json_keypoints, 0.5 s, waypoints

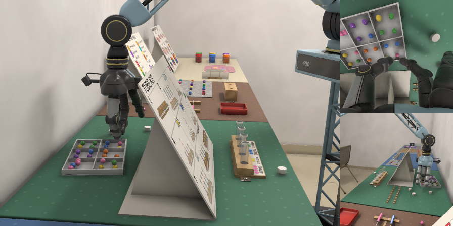R 845 12 58, -1 0 -100, -51 -86 0, 16, tips 0 -20 176, 30 120 161, 0 18 178, -30 125 157. Base. Camera 1054 1055 402, -31 -91 -27, -95 32 1
{"arm": {"points": [846.3, 11.8, 178.0, 854.4, 27.6, 57.9, 836.5, -3.1, 58.0], "thumb": [0.0, -20.4, 176.0], "index": [30.3, 120.2, 161.1], "middle": [0.0, 18.5, 178.3], "ring": [-30.3, 124.5, 156.9]}, "base": [0.0, 0.0, 0.000]}

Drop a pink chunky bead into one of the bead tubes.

{"arm": {"points": [846.0, 12.6, 156.9, 854.8, 27.7, 36.8, 836.3, -2.8, 36.9], "thumb": [0.0, -20.6, 176.0], "index": [30.3, 123.8, 157.5], "middle": [0.0, 18.1, 178.3], "ring": [-30.3, 125.5, 156.2]}, "base": [0.2, 0.0, 0.000]}
